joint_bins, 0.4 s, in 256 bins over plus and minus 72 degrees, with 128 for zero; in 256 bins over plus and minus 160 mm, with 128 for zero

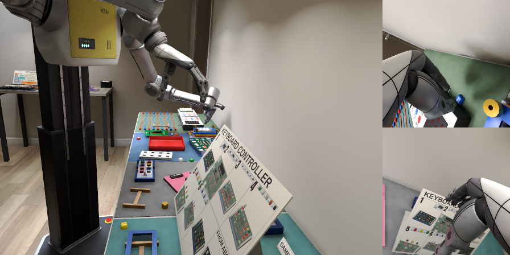R joints 84 58 -83 106 -119 51 -125, 622 -97 355, 5 3 -100, 91 41 6, 104, tips 9 -10 133, 25 112 135, 7 113 135, -11 113 131. L joints -9 34 11 83 -6 -98 81, 266 717 55, -34 -3 -94, 23 -97 -5, 10, tips 16 -32 134, 17 -69 136, 7 -47 80, -11 -44 71. Torso joints 904. Base. Camera 1036 -698 480, -51 81 -28, 84 54 6

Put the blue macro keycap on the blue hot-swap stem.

128 128 128 128 128 128 128 255 128 128 128 128 128 128 128 128 128 128 128 128 128 122 136 127 125 128 143 24 128 128 128 128 128 128 128 128 128 128 128 128 128 128 128 128
